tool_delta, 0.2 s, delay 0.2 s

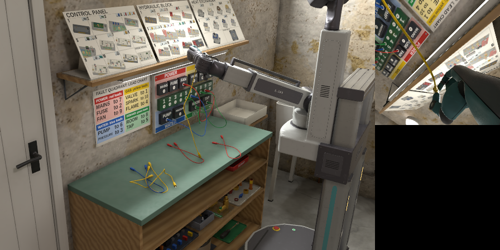R 77 436 2106, 46 -9 88, -89 0 46, 0, tips 18 36 104, 19 58 104, 7 32 72, -8 29 65, -17 31 57. Base. Camera 1027, 1 37 93, 100 -2 0

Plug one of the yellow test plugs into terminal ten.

R549502540492509482501t500504497i501495497m500500500r500499498l501500501 B500500500
